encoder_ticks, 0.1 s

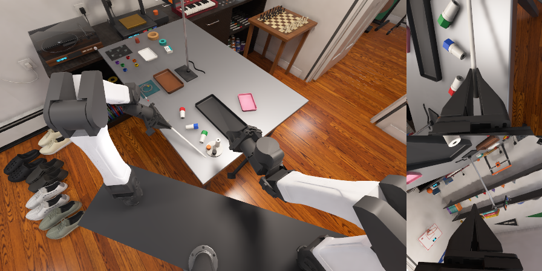R joints 48 5 147 -52 101 37, 361 31 158, 78 60 -17, -42 71 57, 0. L joints -23 16 124 31 51 33, 373 296 68, 35 -53 -77, -69 42 -59, 7. Camera 19 21 691, 49 16 -86, 31 -95 0
2600,2105,3720,1457,3193,2467,0,1789,2232,3461,2404,2633,2428,7

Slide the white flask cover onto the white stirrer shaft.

2600,2105,3720,1457,3193,2467,36,1789,2232,3461,2404,2633,2428,2
